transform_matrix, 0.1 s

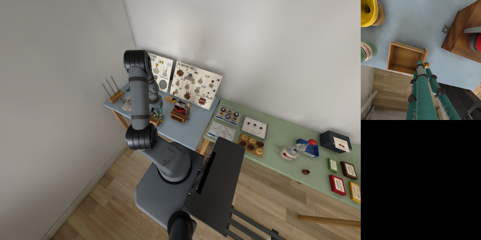R 390 -301 77, 0 0 -100, -46 -89 0, 27. Camera -26 106 846, 27 -49 -83, -88 -48 0
matrix: 0.886 -0.464 0.001 0.390 -0.464 -0.886 -0.004 -0.301 0.003 0.003 -1.000 0.077; gripper: 0.027

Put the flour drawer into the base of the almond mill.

matrix: 0.886 -0.464 0.001 0.391 -0.464 -0.886 -0.003 -0.301 0.002 0.002 -1.000 0.060
